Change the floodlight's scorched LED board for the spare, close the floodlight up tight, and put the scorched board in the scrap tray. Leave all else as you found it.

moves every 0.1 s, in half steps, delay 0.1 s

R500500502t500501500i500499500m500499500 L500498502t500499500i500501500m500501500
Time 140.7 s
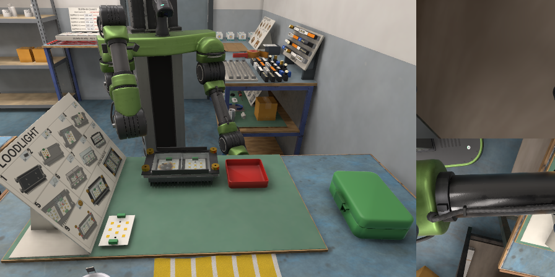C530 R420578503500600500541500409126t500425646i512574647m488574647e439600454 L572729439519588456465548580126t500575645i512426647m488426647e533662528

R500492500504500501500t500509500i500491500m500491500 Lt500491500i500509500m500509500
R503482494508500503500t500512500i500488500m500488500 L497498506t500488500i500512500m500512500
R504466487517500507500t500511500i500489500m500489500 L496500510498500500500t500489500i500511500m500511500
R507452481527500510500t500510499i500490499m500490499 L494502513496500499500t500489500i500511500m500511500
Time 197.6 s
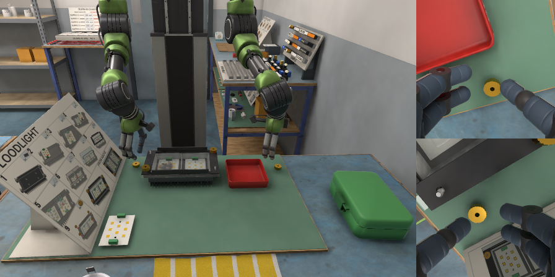C530 R443622444497600495454494411027t500477646i512522646m488522647e421533510 L557623448497600494549506587027t500523645i512479647m488478646e532533513

R524470463503626496500 L415464510503636496500
R526482464501628496500 L417476511501634496500
R526492464501628496500 L417488511500634498500
R526496464499628496500 L417494511500634498500
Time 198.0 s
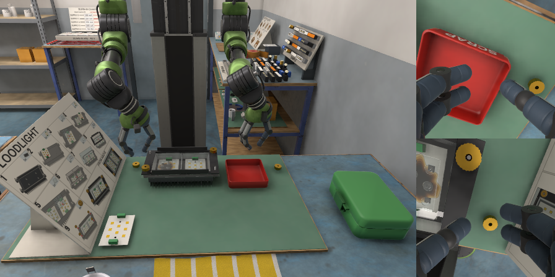C530 R447616437496600499405496469027t500477646i512522646m488522647e420533513 L542616449496600499597504523027t500523645i512479647m488478646e529534528

R524500463499626496500 L417498511498634498500
R524500463496622497500 L417500509498634500500
R522500467496614497500 L417500509498634500500
R521500471494600497500 L419500509496630499500
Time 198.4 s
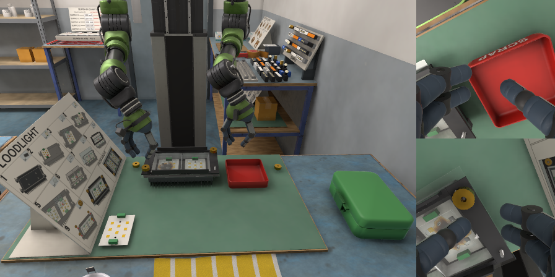C530 R452616430498600502410498544027t500477646i512522646m488522647e419534517 L528615451499600502583502445027t500523645i512479647m488478646e531533540

R518498477494578499500 L423500510496624501500
R513498484496552499500 L432500507496608501500
R507498493498528500500 L446500505497584504500
L463500504497558504500
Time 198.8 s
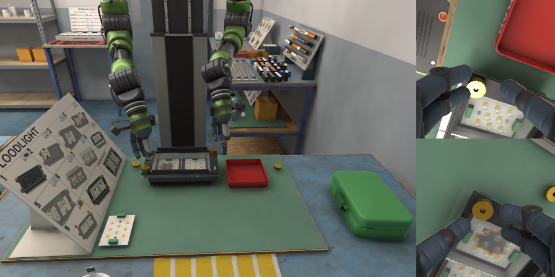C530 R455616425500600500443500582027t500477646i512522646m488522647e420534518 L514615452501600501522501402027t500523645i512479647m488478646e534532547

hold
L493498503500512502500
hold
hold
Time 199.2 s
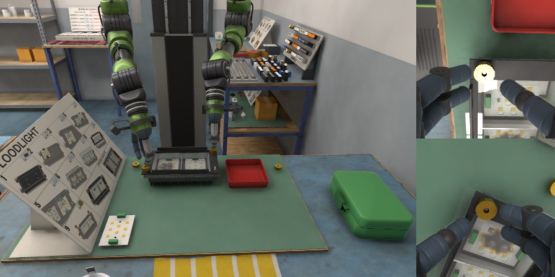C530 R455616425500600500447500585027t500477646i512522646m488522647e420534518 L510615452500600500497500400027t500523645i512479647m488478646e535532548

hold
R498514502 L498516502
R496530501 L498532502498500500500
R496540499 L498542502
